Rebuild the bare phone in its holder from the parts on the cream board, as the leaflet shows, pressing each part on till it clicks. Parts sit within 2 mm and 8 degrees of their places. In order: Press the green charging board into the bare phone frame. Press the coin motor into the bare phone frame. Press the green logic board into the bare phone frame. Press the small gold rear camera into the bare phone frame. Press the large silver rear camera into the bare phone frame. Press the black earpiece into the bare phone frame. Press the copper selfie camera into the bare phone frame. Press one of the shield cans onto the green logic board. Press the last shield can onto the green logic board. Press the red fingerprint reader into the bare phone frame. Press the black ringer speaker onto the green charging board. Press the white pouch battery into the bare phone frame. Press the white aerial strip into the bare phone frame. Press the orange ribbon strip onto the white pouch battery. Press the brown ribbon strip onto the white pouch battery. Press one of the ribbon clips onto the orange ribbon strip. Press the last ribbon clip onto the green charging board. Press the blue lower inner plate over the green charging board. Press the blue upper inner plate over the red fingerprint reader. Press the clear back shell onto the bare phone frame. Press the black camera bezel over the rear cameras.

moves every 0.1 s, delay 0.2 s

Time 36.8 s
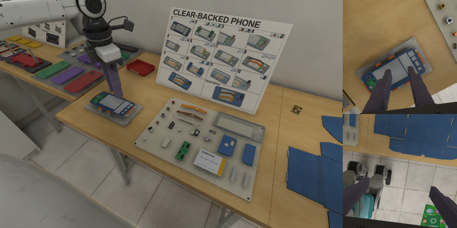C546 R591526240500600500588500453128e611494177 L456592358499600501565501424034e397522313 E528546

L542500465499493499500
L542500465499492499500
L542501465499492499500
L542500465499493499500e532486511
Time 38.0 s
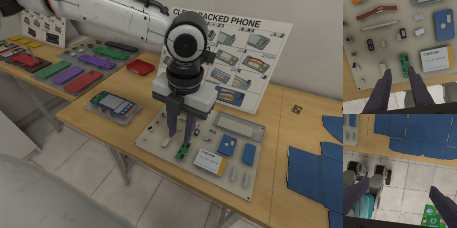C546 R591526240500600500588500453128e611493177 L507597316499600500587501450034e436509325 E528546

L500509500
L500503500500499500500
hold
hold
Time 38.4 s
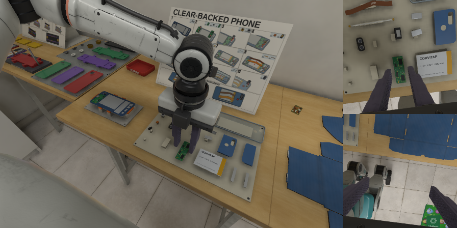C546 R591526240500600500588500453128e611494177 L508603315500600500588500453034e437512326 E528546

hold
L499504501
L499509500500501500500
L500511500
L500509500
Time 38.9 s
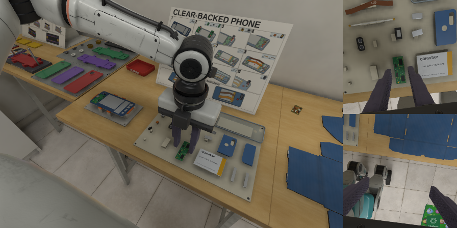C546 R591526240500600500588500453128e611494177 L508604315500600500589500454034e438513326 E528546

L500507500
L500504500
L500502500
hold
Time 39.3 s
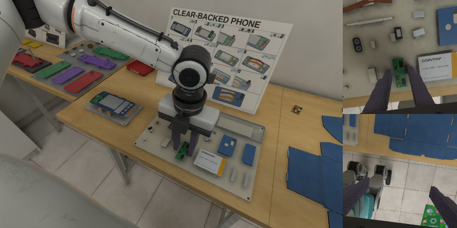C546 R591526240500600500588500453128e611494177 L508607315500600500588500453034e438514327 E528546

L500500500500500500485
hold
hold
hold
hold
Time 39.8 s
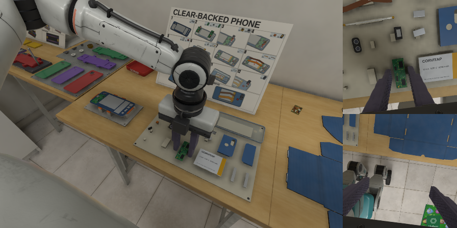C546 R591526240500600500588500453128e611494177 L508608315500600500588500453031e438514327 E528546

hold
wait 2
L500493500
L499486500
L497477502
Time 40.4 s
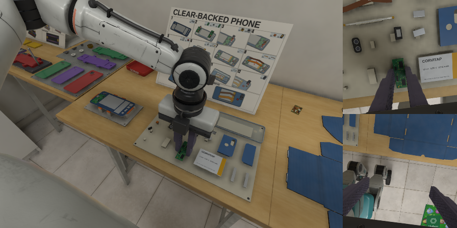C546 R591526240500600500588500453128e611494177 L508606315500600500588500453023e438514327 E528546

L493471506e486487494
L482472514e475489492
L471477523e464497492
L463487530e459505492
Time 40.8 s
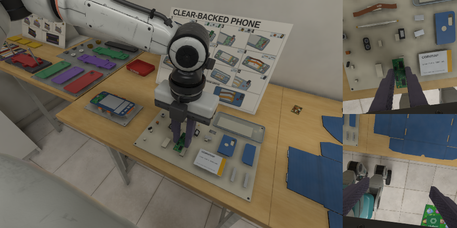C546 R591526240500600500588500453128e611494177 L504595318500600501588500453023e431509324 E528546

L460496533e460508491
L459500534
L459500534
L458500534
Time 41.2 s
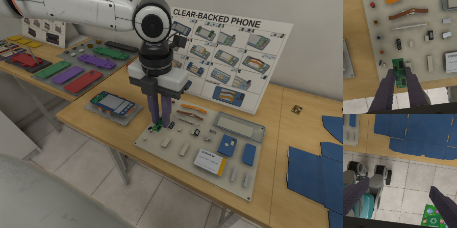C546 R591526240500600500588500453128e611494177 L489592330500600500588499453023e417511321 E528546

L458500534
L459501534500501500500e476510488
L460502533e481507489
L464506530501500501500
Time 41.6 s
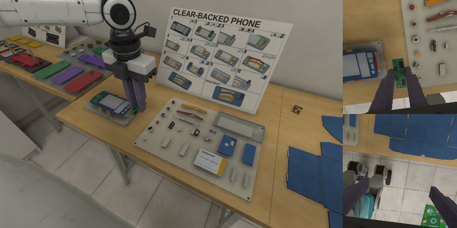C546 R591526240500600500588500453128e611494177 L468592347501600499588499453023e400519315 E528546

L470511524
L481516515
L492517508
L498513503
